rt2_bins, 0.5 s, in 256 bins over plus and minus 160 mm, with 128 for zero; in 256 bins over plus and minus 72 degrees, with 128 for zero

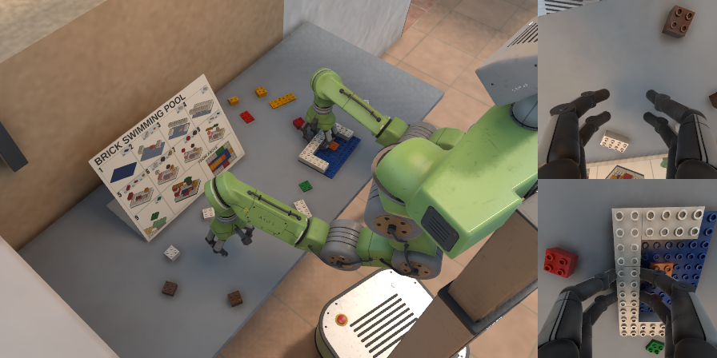R 562 -10 24, 1 0 -100, -92 -39 -1, 25, tips 18 -19 145, 18 22 145, -18 21 145, -18 -19 145. L 369 428 70, 0 0 -100, -9 100 0, 50, tips 19 33 146, 18 -33 146, -18 -33 146, -18 33 147. Base. Camera -191 667 1249, 48 -31 -82, -54 -84 0

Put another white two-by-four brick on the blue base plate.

0 127 128 123 128 128 128 235 128 128 128 128 128 129 128 128 129 128 128 128 128 128 128 128 128 128 154 128 128 128 128 128 128 128 128 128 128 128 128 128 128 128
